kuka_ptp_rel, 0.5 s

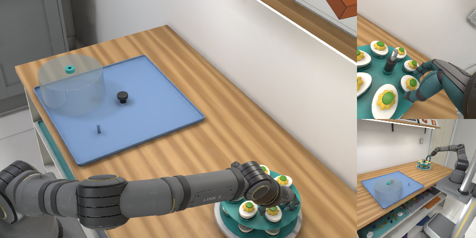R joints 67 63 63 76 -50 37 10, 595 -221 103, 2 20 -98, 98 -21 -2, 48, tips 12 9 104, 20 70 105, 6 70 105. Torso joints 587. Base. Camera 12 -769 1021, 38 67 -64, 87 -50 0

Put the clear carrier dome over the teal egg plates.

PTP_REL {A1 -3.59, A2 -13.07, A3 -1.74, A4 0.49, A5 -3.63, A6 6.20, A7 13.22}
GRIP(48.3)
